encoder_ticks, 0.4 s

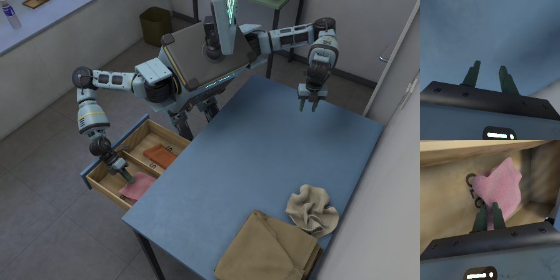R joints 123 143 -127 123 -68 33 -157, 195 -507 698, 60 24 -76, 71 27 65, 12. L joints 147 56 -102 114 105 -91 18, 468 267 931, 1 -1 -100, 63 78 0, 41. Torso joints 307. Base. Camera 1080 -635 1962, -53 34 -77, 56 83 -3
3446,3679,600,3453,1273,2420,256,12,3722,2685,893,3350,3242,1008,2256,41,307,0,0,2048

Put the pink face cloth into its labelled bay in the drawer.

3421,3665,606,3455,1254,2411,278,7,3722,2685,893,3350,3242,1008,2256,41,307,0,0,2048
